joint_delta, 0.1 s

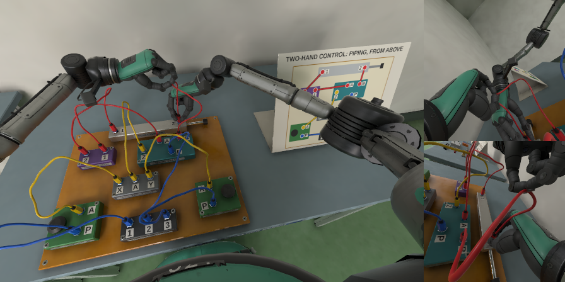R joints 65 27 -67 72 96 -54 -28, 549 2 869, -18 23 -96, 48 87 12, 5, tips 16 36 124, 23 55 125, 6 57 125, -10 43 56, -22 42 51. L joints 59 31 -52 72 137 -59 -82, 549 -2 1003, 3 -74 -67, -2 67 -74, 0, tips 17 -38 107, 19 -51 108, 6 -45 63, -10 -43 56, -22 -42 51. Torso joints 273. Base. Head -11 49. Camera 117 -15 1317, 57 -13 -81, -20 -98 2

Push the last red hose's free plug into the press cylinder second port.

R499501501500501500498499i501501500m501501500r499500500l500500500 L498500500499500500498503t500509499i499488500m500500504r500502504l500502504 B500500500
